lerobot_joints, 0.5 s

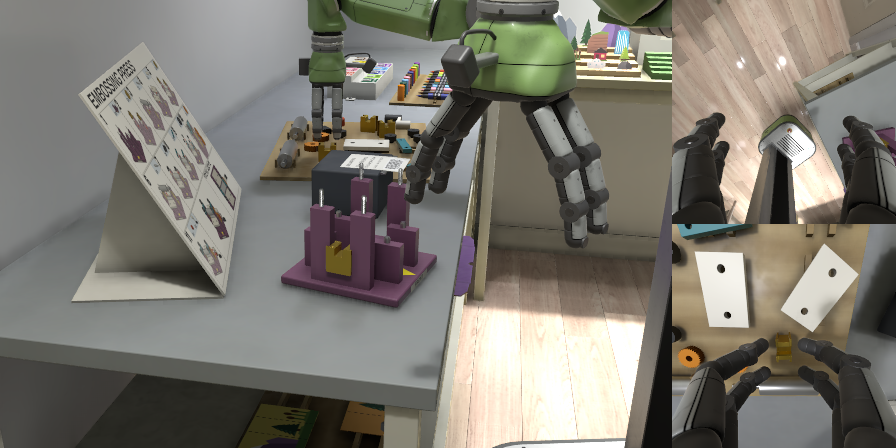R joints 23 5 31 64 136 125 27, 495 -375 871, 0 0 -100, 8 100 0, 31, tips 19 -24 147, 18 23 146, -18 24 147, -18 -24 147. L joints 41 -20 81 55 115 154 -150, 383 456 1019, 0 0 -100, 72 -70 0, 126, tips 18 74 147, 18 -74 147, -18 -74 147, -18 74 147. Torso joints 798. Base. Camera 548 1036 1229, -5 -93 -36, -100 5 0
{"right_j1.pos": 23.3, "right_j2.pos": 5.1, "right_j3.pos": 31.0, "right_j4.pos": 64.5, "right_j5.pos": 136.1, "right_j6.pos": 125.2, "right_j7.pos": 27.2, "right_grip.pos": 25, "right_thumb_x.pos": 18.9, "right_thumb_y.pos": -24.1, "right_thumb_z.pos": 146.8, "right_index_x.pos": 18.4, "right_index_y.pos": 23.4, "right_index_z.pos": 146.3, "right_middle_x.pos": -18.4, "right_middle_y.pos": 24.2, "right_middle_z.pos": 146.9, "right_ring_x.pos": -18.4, "right_ring_y.pos": -24.2, "right_ring_z.pos": 147.0, "left_j1.pos": 40.6, "left_j2.pos": -20.2, "left_j3.pos": 80.5, "left_j4.pos": 54.7, "left_j5.pos": 114.8, "left_j6.pos": 153.9, "left_j7.pos": -149.9, "left_grip.pos": 100, "left_thumb_x.pos": 18.4, "left_thumb_y.pos": 74.0, "left_thumb_z.pos": 146.6, "left_index_x.pos": 18.4, "left_index_y.pos": -74.1, "left_index_z.pos": 146.5, "left_middle_x.pos": -18.4, "left_middle_y.pos": -74.1, "left_middle_z.pos": 146.5, "left_ring_x.pos": -18.4, "left_ring_y.pos": 74.1, "left_ring_z.pos": 146.5, "t1.pos": 798.3, "forward.pos": 0.0, "left.pos": 0.0, "turn_left.pos": 0.0}

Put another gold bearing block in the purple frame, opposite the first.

{"right_j1.pos": 23.4, "right_j2.pos": 6.4, "right_j3.pos": 27.3, "right_j4.pos": 63.3, "right_j5.pos": 139.4, "right_j6.pos": 119.6, "right_j7.pos": 30.5, "right_grip.pos": 25, "right_thumb_x.pos": 18.8, "right_thumb_y.pos": -24.8, "right_thumb_z.pos": 146.9, "right_index_x.pos": 18.4, "right_index_y.pos": 23.5, "right_index_z.pos": 146.2, "right_middle_x.pos": -18.4, "right_middle_y.pos": 24.3, "right_middle_z.pos": 146.8, "right_ring_x.pos": -18.4, "right_ring_y.pos": -24.3, "right_ring_z.pos": 147.0, "left_j1.pos": 40.6, "left_j2.pos": -20.2, "left_j3.pos": 80.5, "left_j4.pos": 54.7, "left_j5.pos": 114.8, "left_j6.pos": 153.9, "left_j7.pos": -149.9, "left_grip.pos": 100, "left_thumb_x.pos": 18.4, "left_thumb_y.pos": 74.0, "left_thumb_z.pos": 146.6, "left_index_x.pos": 18.4, "left_index_y.pos": -74.1, "left_index_z.pos": 146.5, "left_middle_x.pos": -18.4, "left_middle_y.pos": -74.1, "left_middle_z.pos": 146.5, "left_ring_x.pos": -18.4, "left_ring_y.pos": 74.1, "left_ring_z.pos": 146.5, "t1.pos": 798.3, "forward.pos": -0.1, "left.pos": 0.1, "turn_left.pos": 0.0}
